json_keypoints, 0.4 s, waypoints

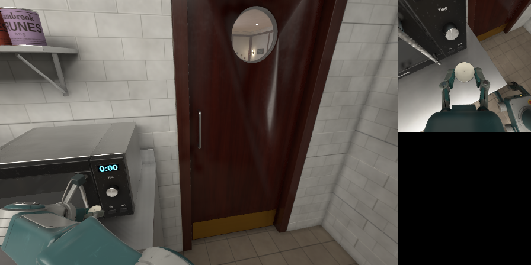R 416 511 1088, 76 -11 -64, -15 -99 0, 36. Base. Head 5 23. Camera 34 166 1519, 92 7 -39, 8 -100 0
{"arm": {"points": [324.9, 524.3, 1164.9, 420.2, 538.5, 1088.2, 412.0, 483.2, 1088.1]}, "base": [0.0, 0.0, 0.000], "head": [0.079, 0.396]}

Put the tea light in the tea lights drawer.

{"arm": {"points": [323.3, 448.4, 1231.1, 418.9, 452.3, 1155.0, 409.6, 407.0, 1155.1]}, "base": [0.0, -0.1, 0.000]}
